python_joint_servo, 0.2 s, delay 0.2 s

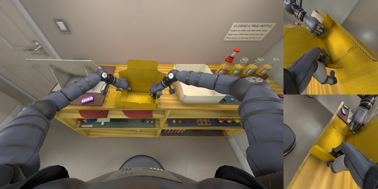R joints 79 32 -104 77 112 -47 -54, 558 -104 877, 0 -10 -99, 8 99 -10, 3, tips 16 35 123, 23 53 125, 4 54 124, -11 54 120, -27 52 109. L joints 58 35 -68 75 90 -54 -71, 615 136 887, 31 2 -95, 2 100 3, 27, tips 16 -18 107, 16 -75 107, 6 -44 74, -10 -40 66, -22 -39 59. Torso joints 755. Base. Head 0 52. Camera 124 0 1460, 62 0 -78, 0 -100 0
right.servo_j([1.381, 0.560, -1.819, 1.336, 1.949, -0.812, -0.940])
right.gripper.move(0.003)
right.move_thumb(0.016, 0.035, 0.123)
right.move_index(0.023, 0.053, 0.125)
right.move_middle(0.004, 0.054, 0.124)
right.move_ring(-0.011, 0.054, 0.120)
right.move_little(-0.027, 0.052, 0.109)
left.servo_j([1.012, 0.619, -1.191, 1.309, 1.569, -0.934, -1.242])
left.gripper.move(0.027)
left.move_thumb(0.016, -0.018, 0.107)
left.move_index(0.016, -0.075, 0.107)
left.move_middle(0.006, -0.044, 0.074)
left.move_ring(-0.010, -0.040, 0.066)
left.move_little(-0.022, -0.039, 0.059)
torso.move(0.755)
base.move(0.000, 0.000, 0.000)
head.move(0.000, 0.902)

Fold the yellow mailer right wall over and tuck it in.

right.servo_j([1.372, 0.555, -1.820, 1.324, 1.949, -0.809, -0.946])
right.gripper.move(0.000)
right.move_thumb(0.018, 0.069, 0.106)
right.move_index(0.020, 0.038, 0.118)
right.move_middle(0.005, 0.043, 0.118)
right.move_ring(-0.011, 0.051, 0.119)
right.move_little(-0.027, 0.051, 0.109)
left.servo_j([1.009, 0.612, -1.196, 1.317, 1.556, -0.927, -1.224])
left.gripper.move(0.017)
left.move_thumb(0.017, -0.023, 0.106)
left.move_index(0.018, -0.065, 0.108)
left.move_middle(0.006, -0.044, 0.073)
left.move_ring(-0.010, -0.040, 0.065)
left.move_little(-0.021, -0.039, 0.059)
head.move(0.002, 0.901)
